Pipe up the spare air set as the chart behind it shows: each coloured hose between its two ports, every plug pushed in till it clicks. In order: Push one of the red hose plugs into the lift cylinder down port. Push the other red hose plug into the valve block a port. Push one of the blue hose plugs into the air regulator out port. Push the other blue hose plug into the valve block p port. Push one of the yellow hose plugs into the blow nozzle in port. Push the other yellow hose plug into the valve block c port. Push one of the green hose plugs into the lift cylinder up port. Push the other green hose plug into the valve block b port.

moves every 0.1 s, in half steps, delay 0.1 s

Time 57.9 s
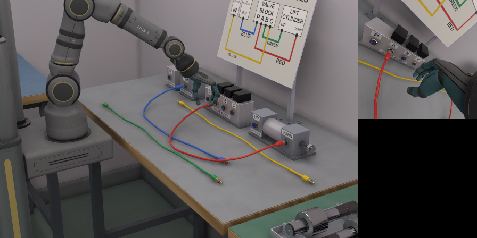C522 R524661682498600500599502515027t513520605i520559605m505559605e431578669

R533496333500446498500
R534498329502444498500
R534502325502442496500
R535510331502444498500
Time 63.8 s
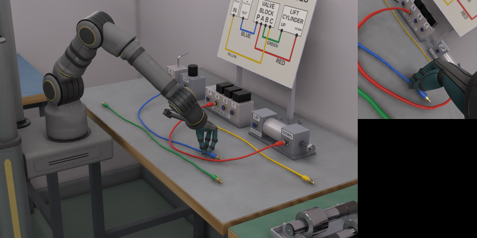C522 R522681639500600500575500566002t513530606i521543606m506545607e445590643

hold
Rt500512497i499496499m499496498
Rt500503498i500504500m500504498
Rt500493499i500512500m500512499
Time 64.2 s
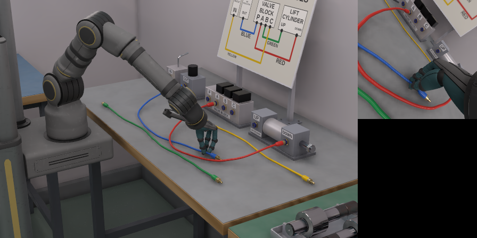C522 R522681639500600500575500566002t513530606i521543606m506545607e445590643

Rt500490498i501515500m500513498
Rt500489499i500515500m500511500
Ri499508499
Rt500497500i499503499m500502500
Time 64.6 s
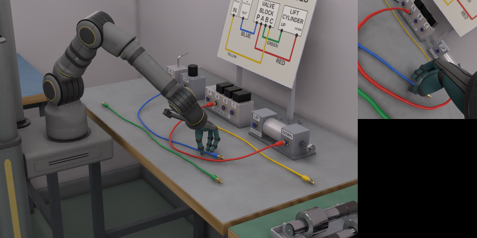C522 R522681639500600500575500566025t513521605i521558606m506558605e445590643

hold
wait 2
R500490500
R500470500
R504448499
